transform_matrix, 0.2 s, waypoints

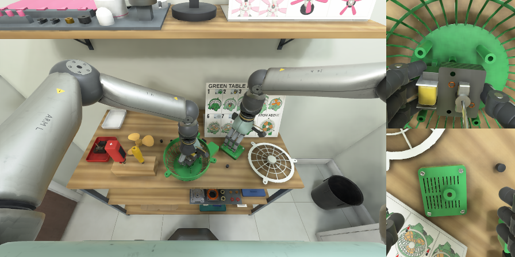R 548 -211 126, 0 1 -100, -72 70 0, 106, tips 0 -63 145, 23 61 147, 0 61 147, -23 61 147. L 486 16 53, 0 -1 -100, -74 67 -1, 60, tips 0 39 145, 23 -35 146, 0 -39 146, -23 -35 147. Base. Head 0 50. Camera 134 -1 699, 64 0 -77, 0 -100 0
right matrix: -0.697 -0.717 0.005 0.548 -0.717 0.697 0.007 -0.211 -0.008 0.001 -1.000 0.126; gripper: 0.106; thumb: 0.000 -0.063 0.145; index: 0.023 0.061 0.147; middle: 0.000 0.061 0.147; ring: -0.023 0.061 0.147
left matrix: -0.668 -0.744 -0.002 0.486 -0.744 0.668 -0.009 0.016 0.008 -0.005 -1.000 0.053; gripper: 0.060; thumb: 0.000 0.039 0.145; index: 0.023 -0.035 0.146; middle: 0.000 -0.039 0.146; ring: -0.023 -0.035 0.147
base: 0.000 0.000 0.000
head: 0.001 0.874

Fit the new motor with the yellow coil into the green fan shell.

right matrix: -0.697 -0.717 0.005 0.548 -0.717 0.697 0.006 -0.212 -0.008 0.000 -1.000 0.127; gripper: 0.107; middle: 0.000 0.062 0.146
left matrix: -0.668 -0.744 -0.001 0.487 -0.744 0.668 -0.009 0.017 0.008 -0.005 -1.000 0.050; gripper: 0.045; thumb: 0.000 0.006 0.135; index: 0.023 -0.015 0.142; middle: 0.000 -0.021 0.143; ring: -0.023 -0.016 0.142
